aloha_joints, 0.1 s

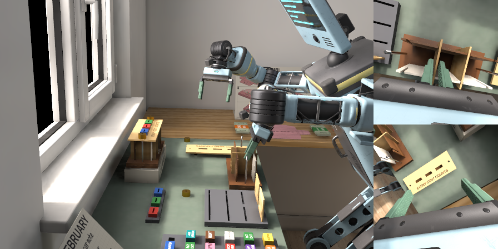R joints 100 54 -42 98 -87 104 -31, 537 -308 223, 12 34 -93, 95 -32 0, 110. L joints 127 16 -101 124 -113 87 111, 418 20 92, 39 0 -92, 1 -100 0, 13. Torso joints 345. Base. Camera 572 1526 634, 4 -96 -28, -100 -5 2
[2.213, 0.281, -1.763, 2.171, -1.966, 1.514, 1.937, 0.12, 1.747, 0.943, -0.730, 1.703, -1.523, 1.809, -0.539, 1.00, 0.345, 0.000, 0.000, 0.000]

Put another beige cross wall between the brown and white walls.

[2.233, 0.288, -1.737, 2.178, -1.933, 1.528, 1.929, 0.12, 1.747, 0.943, -0.729, 1.704, -1.522, 1.809, -0.538, 1.00, 0.345, 0.000, 0.000, 0.000]
